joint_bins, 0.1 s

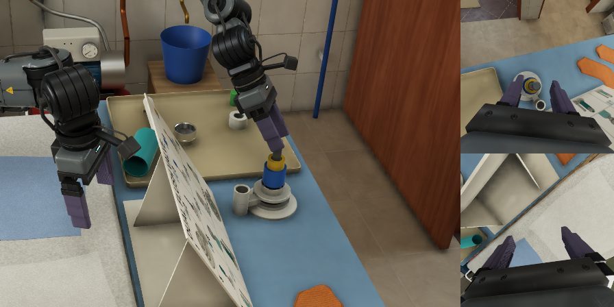R joints 15 -1 -35 92 58 -104 136, 463 -62 241, 6 13 -99, 37 -92 -10, 94. L joints 16 49 -40 87 -24 -41 -85, 544 386 170, 56 10 -83, 37 -92 14, 55. Torso joints 685. Base. Camera 1155 -758 1030, -44 69 -58, 81 58 8

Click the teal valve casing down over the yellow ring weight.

128 128 128 128 128 128 128 255 120 130 138 135 118 131 150 148 128 128 128 128
